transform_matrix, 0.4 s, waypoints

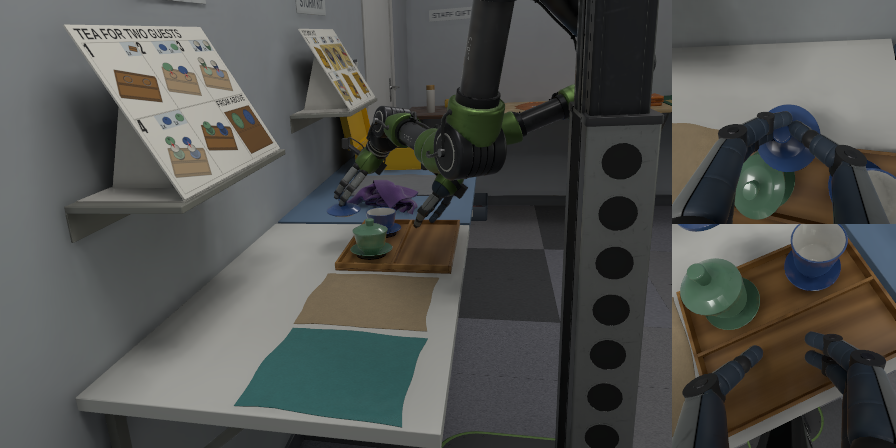R 253 -192 87, 52 -20 -83, -34 -94 0, 46, tips 0 -32 145, 12 31 147, -12 30 147. L 457 -184 144, 62 18 -76, 3 -98 -20, 5, tips 0 14 144, 12 0 144, -12 -16 147. Base. Camera 93 1190 511, 26 -92 -29, -97 -25 -7
right matrix: 0.780 -0.345 0.522 0.253 -0.284 -0.939 -0.195 -0.192 0.558 0.004 -0.830 0.087; gripper: 0.046; thumb: 0.000 -0.032 0.145; index: 0.012 0.031 0.147; middle: -0.012 0.030 0.147
left matrix: 0.781 0.033 0.623 0.457 -0.102 -0.978 0.180 -0.184 0.616 -0.204 -0.761 0.144; gripper: 0.005; thumb: 0.000 0.014 0.144; index: 0.012 0.000 0.144; middle: -0.012 -0.016 0.147
base: 0.000 0.000 0.000

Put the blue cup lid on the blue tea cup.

right matrix: 0.780 -0.344 0.523 0.253 -0.283 -0.939 -0.196 -0.193 0.558 0.004 -0.830 0.087; middle: -0.012 0.031 0.147
left matrix: 0.761 -0.003 0.649 0.402 -0.130 -0.980 0.149 -0.279 0.636 -0.197 -0.746 0.131; gripper: 0.000; thumb: 0.000 0.006 0.141; middle: -0.012 -0.004 0.143
